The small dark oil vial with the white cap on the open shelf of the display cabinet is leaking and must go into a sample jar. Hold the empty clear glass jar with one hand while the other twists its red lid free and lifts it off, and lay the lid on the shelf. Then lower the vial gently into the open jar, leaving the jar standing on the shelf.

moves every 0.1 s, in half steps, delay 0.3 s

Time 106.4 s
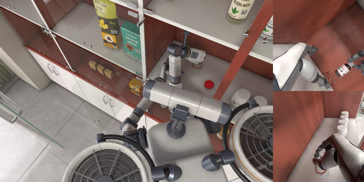C560 R578743447535571561587500450007t515530624i516561625m506545563r490543556l478542551e541764391 L549769447595489528529511405096t515512623i521395624m504395625r487394622l472396602e471789357

R500530500e509522491
R498532499t502512497i501489497e508522490
R500536500e511524487
R500540500e511524487
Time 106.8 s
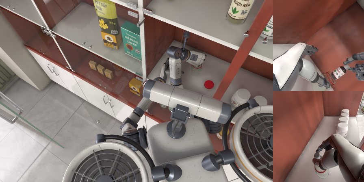C560 R578749448536571561586500450007t515530624i516561625m506545563r490543556l478542551e543768390 L549769447595489528529511405096t515512623i521395624m504395625r487394622l472396602e471789357

R500542500e511526485
R500538500e513524485
R500532500e512518489
R501526498499500502500e509514491
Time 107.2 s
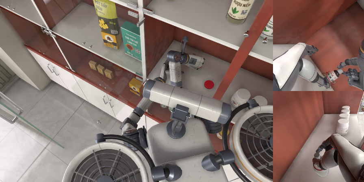C560 R578757448536571561586500450007t515531624i515561626m506545563r490543556l478542551e545773387 L549769447595489528529511405096t515512623i521395624m504395625r487394622l472396602e471789357

R500514500
R500504500
hold
hold
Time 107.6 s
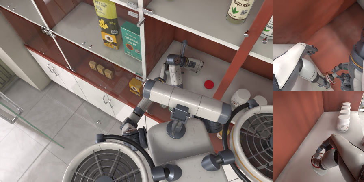C560 R578764448535571561586500450007t516531624i515561626m506545563r490543556l478542551e548778384 L549769447595489528529511405096t515512623i521395624m504395625r487394622l472396602e471789357

R498502499
R498506499
R500510500
R500508500
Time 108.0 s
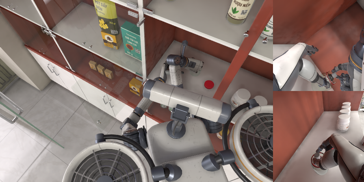C560 R578764448535571561586500450007t516531624i515561626m506545563r490543556l478542551e548778384 L549769447595489528529511405096t515512623i521395624m504395625r487394622l472396602e471789357

R500508500
R500508500
R500508500e509506499
R500508500
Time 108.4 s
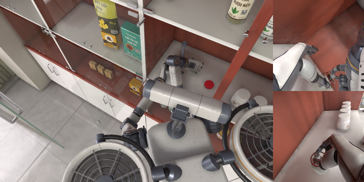C560 R578766448535571561586500450007t516531624i515561626m506545563r490543556l478542551e548779383 L549769447595489528529511405096t515512623i521395624m504395625r487394622l472396602e471789357

R500500500
Rt499510497i502488496
hold
hold
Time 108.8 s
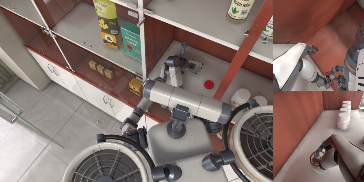C560 R578767448535571561586500450006t517531624i515561626m506545563r490543556l478542551e549780383 L549769446595489528529511405096t515512623i521395624m504395625r487394622l472396602e471789357

hold
hold
hold
Rt500505499i501495499
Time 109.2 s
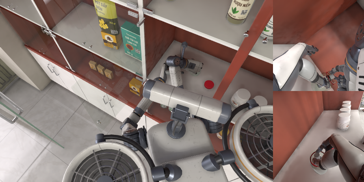C560 R578767448535571561586500450007t516531624i515561626m506545563r490543556l478542551e549779383 L549769447595489528529511405096t515512623i521395624m504395625r487394622l472396602e471789357

Rt500499500i500501500
Rt500497500i500502500
Rt500495500i499504500
Rt500493500i499508500m500500502r500498502l500499502
Rt499492501i499509500m500500504r500499504l500499503
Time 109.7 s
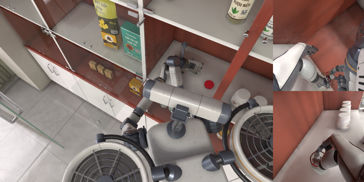C560 R578767448535571561586500450007t516531624i516561626m506545563r490543556l478542551e549779383 L549769447595489528529511405096t515512623i521395624m504395625r487394622l472396602e471789357

Rt499490501i499510500m500497506r500497504l501498505
Rt499489501i499511501m500499507r500499506l501499503
R500492500t499488501i499512501r500500504l500500502
R500482500t499487502i498513502m500501504r500500504l500500502
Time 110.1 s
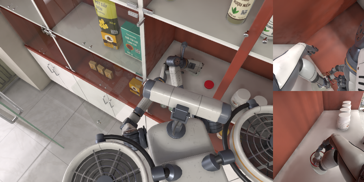C560 R578767448535571561586500450007t516531623i516562624m506544566r490542559l478541553e549779383 L549769447595489528529511405096t515512623i521395624m504395625r487394622l472396602e471789357

R500482500t499487502i498512502
Rt500503500i500499500m500500502r500500502l501499503e491494501
Rt501513498i501490499m500500499r500500499l501499501
Rt501507500i501494500m500500501r500500501l501499502
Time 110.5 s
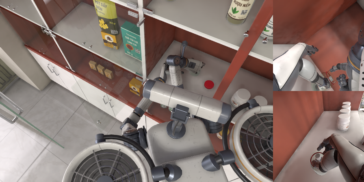C560 R578764448535571561586500450023t515520625i515573625m506543573r490540564l478540557e549778384 L549769446595489528529511405096t515512623i521395624m504395625r487394622l472396602e471789357

Rt500501500i500501500l500500501
Rt500503499i500497499m500500501r500500501l500501500
R501488498t500501500i500497500l500500499
R503472497t500505499i500493499m500500498r500500498
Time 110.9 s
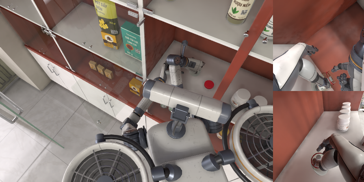C560 R578764448535571561586500450013t515527624i515568625m506543573r490540565l479539559e548778384 L549769447595489528529511405096t515512623i521395624m504395625r487394622l472396602e471789357

R511458491500504500500t501508498i501491498m500500497r500500497l500500497e489478513
R522452484501508498500t500496501i500503501m500501501r500500501l500500501e485474514
R536454474501516498500t499485501i499515501m500500502e489476515
R552462463500524500500e497482514
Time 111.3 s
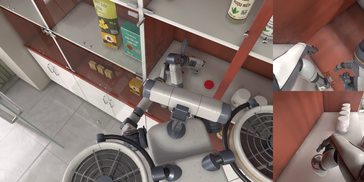C560 R579760447535571561586500449008t515530623i516564624m506543573r490540565l479539559e547776385 L549769447595489528529511405096t515512623i521395624m504395625r487394622l472396602e471789357

R561470457500528500500m500500501e504484514
R566472453501530498500i500502500e509486516
R559476454501528498500e513488517
R548478463500524500500t501499500e516488516
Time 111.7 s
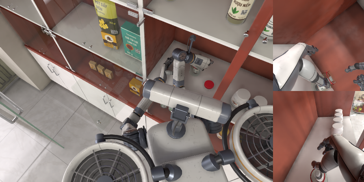C560 R588751441543571556579500438025t514519624i515576625m506543574r490540566l478539560e545771389 L549769447595489528529511405096t515512623i521395624m504395625r487394622l472396602e471789357

R531486477498516499500e511490510
hold
R503500499501502498500
hold
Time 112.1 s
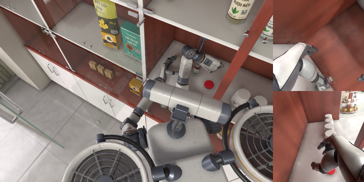C560 R600746432553571547566500425028t515517624i515577625m506543574r490540566l478539560e548769392 L549769447595489528529511405096t515512623i521395624m504395625r487394622l472396602e471789357

hold
hold
hold
hold
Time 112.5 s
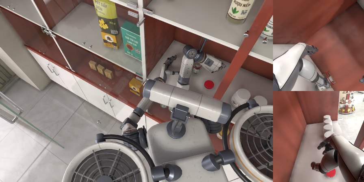C560 R601745431554570546565500424028t515517624i515577625m506543574r490540566l478539560e548768392 L549769447595489528529511405096t515512623i521395624m504395625r487394622l472396602e471789357

hold
hold
hold
hold
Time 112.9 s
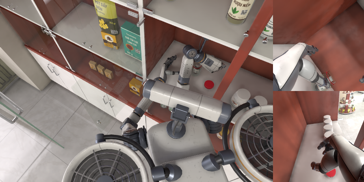C560 R601745431554570546565500424028t515517624i515577625m506543574r490540566l478539560e548768392 L549769447595489528529511405096t515512623i521395624m504395625r487394622l472396602e472789357

hold
hold
hold
hold
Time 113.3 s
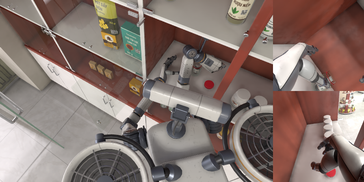C560 R601745431554570546565500424028t515517624i515577625m506543574r490540566l478539560e548768392 L549769447595489528529511405096t515512623i521395624m504395625r487394622l472396602e472789357

done
